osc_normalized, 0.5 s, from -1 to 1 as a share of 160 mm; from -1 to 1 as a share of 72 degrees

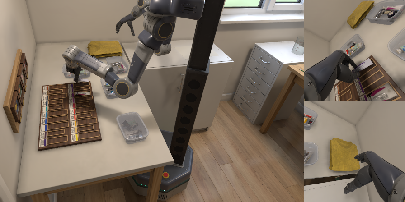R 402 -339 153, 0 0 -100, 100 0 0, 96, tips 15 -12 123, 21 106 124, 4 106 125, -13 107 122, -28 104 102. L 517 155 59, 7 4 -100, -45 89 1, 6, tips 15 -32 124, 15 -61 125, 6 -45 63, -10 -43 56, -22 -42 51. Base. Camera -73 1126 804, 13 -77 -63, -97 -23 9

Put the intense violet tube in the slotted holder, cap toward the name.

[0.000, 0.000, 0.000, 0.000, 0.000, 0.000, -1.00, 0.000, 0.000, 0.000, 0.000, 0.000, 0.000, 0.000, 0.000, 0.000, 0.000, 0.000, 0.000, 0.000, 0.000, 0.000, 0.004, -0.012, -0.138, 0.005, 0.014, -0.014, 1.00, 0.000, 0.000, 0.000, 0.000, 0.000, 0.000, 0.000, 0.000, 0.000, 0.000, 0.000, 0.000, 0.000, 0.000, 0.000, 0.000, 0.000, 0.000]
